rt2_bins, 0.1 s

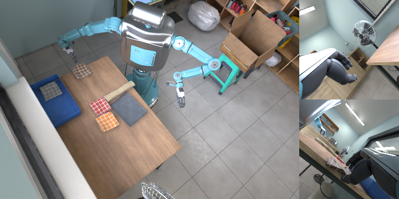R 234 -542 34, 50 55 -67, 45 50 74, 32, tips 15 23 125, 21 70 125, 4 71 125. L 427 379 114, 59 26 -77, -70 -31 -64, 28, tips 15 -25 125, 21 -68 125, 4 -68 125. Base. Camera 1244 135 1505, -50 0 -87, -23 97 13

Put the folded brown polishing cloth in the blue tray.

0 128 128 128 128 128 128 169 128 128 128 128 128 128 128 128 128 128 128 128 128 128 128 180 128 128 128 128 128 128 128 128 128 128 128 128
